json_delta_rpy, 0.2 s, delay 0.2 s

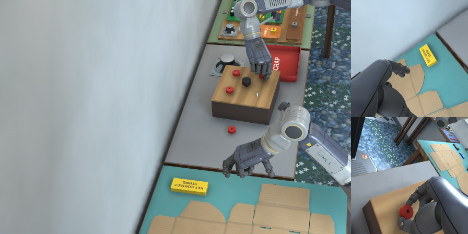R 491 -154 98, 1 1 -100, -47 88 0, 14, tips 18 26 124, 16 66 126, 7 45 64, -10 41 56, -22 41 52. L 501 358 163, 0 0 -100, -100 0 0, 96, tips 15 12 123, 23 -106 124, 6 -106 125, -10 -40 66, -21 -39 60. Base. Camera 424 1342 1288, 19 -71 -67, -98 -17 -10

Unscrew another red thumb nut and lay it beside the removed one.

{"right": {"position": {"x": -0.3, "y": -0.3, "z": 0.5}, "rotation": {"roll": -0.1, "pitch": 0.0, "yaw": -22.6}, "grip": 0.22, "thumb": {"thumb_x": -2.0, "thumb_y": -0.7, "thumb_z": -0.1}, "index": {"index_x": -0.7, "index_y": 2.9, "index_z": -0.1}, "middle": {"middle_x": 0.0, "middle_y": -1.1, "middle_z": 5.5}, "ring": {"ring_x": 0.2, "ring_y": -0.7, "ring_z": 4.2}, "little": {"little_x": 0.7, "little_y": 0.2, "little_z": 1.9}}}
